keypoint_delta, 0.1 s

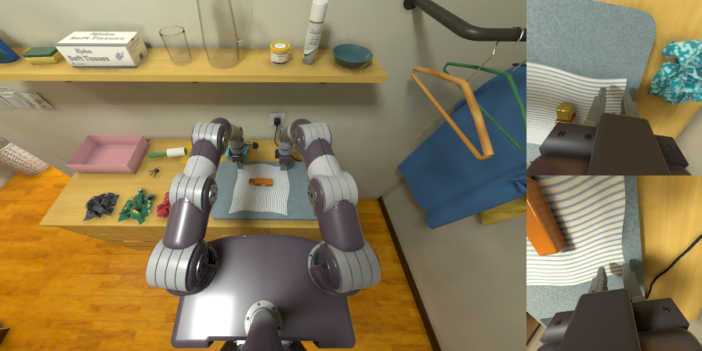R 105 769 555, 1 100 0, 4 0 100, 30. L -123 769 565, 1 100 0, 4 0 100, 30. Base. Head 0 57. Camera 1722, 0 84 54, 100 0 0

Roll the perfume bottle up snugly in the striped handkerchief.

R500504501500500501500500501 L500504500 B500500500
